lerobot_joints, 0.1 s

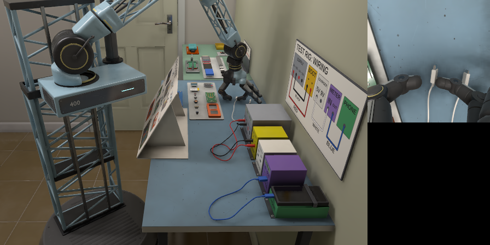R joints -76 52 6 94 -1 27 40, 173 745 9, -4 15 -99, 76 64 7, 25, tips 0 -25 158, 30 125 157, 0 23 160, -30 125 157. Torso joints 572. Base. Camera 1170 -339 683, -70 53 -49, 60 80 1
{"j1.pos": -76.1, "j2.pos": 51.7, "j3.pos": 5.6, "j4.pos": 93.9, "j5.pos": -1.3, "j6.pos": 26.6, "j7.pos": 40.1, "grip.pos": 17, "thumb_x.pos": 0.0, "thumb_y.pos": -25.4, "thumb_z.pos": 158.1, "index_x.pos": 30.3, "index_y.pos": 124.6, "index_z.pos": 156.9, "middle_x.pos": 0.0, "middle_y.pos": 23.2, "middle_z.pos": 160.0, "ring_x.pos": -30.3, "ring_y.pos": 124.5, "ring_z.pos": 157.0, "t1.pos": 571.5, "forward.pos": 0.0, "left.pos": 0.0, "turn_left.pos": 0.0}

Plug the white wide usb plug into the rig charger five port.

{"j1.pos": -76.5, "j2.pos": 51.5, "j3.pos": 5.5, "j4.pos": 95.0, "j5.pos": -1.3, "j6.pos": 25.8, "j7.pos": 40.5, "grip.pos": 17, "thumb_x.pos": 0.0, "thumb_y.pos": -26.0, "thumb_z.pos": 158.4, "index_x.pos": 30.3, "index_y.pos": 124.8, "index_z.pos": 157.4, "middle_x.pos": 0.0, "middle_y.pos": 23.5, "middle_z.pos": 160.2, "ring_x.pos": -30.3, "ring_y.pos": 123.7, "ring_z.pos": 157.5, "t1.pos": 571.5, "forward.pos": 0.0, "left.pos": 0.0, "turn_left.pos": 0.0}
